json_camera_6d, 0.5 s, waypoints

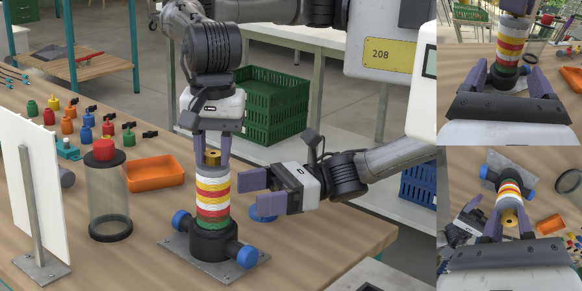R -8 13 929, 0 91 41, -99 -6 13, 29. L 60 81 988, -95 14 -30, -33 -39 86, 74. Base. Camera 582, 0 -91 -41
{"right": {"position": [-0.008, 0.013, 0.929], "rotation": [-0.143, 0.409, -0.901, -0.990, -0.060, 0.130], "gripper": 0.029}, "left": {"position": [0.060, 0.081, 0.988], "rotation": [-0.002, -0.911, -0.411, -0.326, -0.388, 0.862], "gripper": 0.074}, "base": [0.000, 0.000, 0.000]}

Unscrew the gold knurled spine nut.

{"right": {"position": [-0.008, 0.013, 0.929], "rotation": [-0.144, 0.409, -0.901, -0.990, -0.060, 0.131], "gripper": 0.044}, "left": {"position": [0.060, 0.081, 0.988], "rotation": [-0.002, -0.911, -0.411, -0.326, -0.388, 0.862], "gripper": 0.074}, "base": [0.000, 0.000, 0.000]}
